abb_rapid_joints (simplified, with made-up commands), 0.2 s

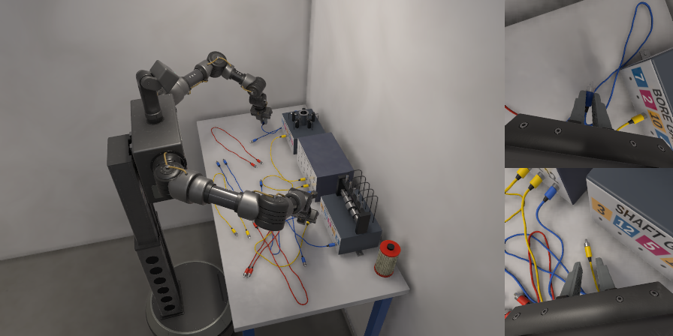R joints 90 41 -122 93 -31 -2 -90, 596 -252 62, 29 35 -89, 77 -64 0, 26. L joints 96 43 -124 83 -62 -13 3, 601 472 92, 22 28 -93, 80 -61 0, 13. Torso joints 938. Base. Camera 145 -1315 1413, 15 72 -67, 97 -24 -4
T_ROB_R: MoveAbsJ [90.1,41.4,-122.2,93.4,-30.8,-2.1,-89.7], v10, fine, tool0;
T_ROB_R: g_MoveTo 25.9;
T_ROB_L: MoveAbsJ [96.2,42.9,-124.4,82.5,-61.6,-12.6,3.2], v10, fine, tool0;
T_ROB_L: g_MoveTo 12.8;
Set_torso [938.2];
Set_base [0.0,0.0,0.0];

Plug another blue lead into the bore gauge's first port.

T_ROB_R: MoveAbsJ [89.9,41.3,-122.2,93.2,-30.6,-2.1,-89.8], v10, fine, tool0;
T_ROB_L: MoveAbsJ [94.5,45.4,-122.5,83.5,-57.7,-14.7,-8.7], v50, fine, tool0;
T_ROB_L: g_MoveTo 0.0;
Set_torso [939.3];
Set_base [-0.1,0.0,0.0];
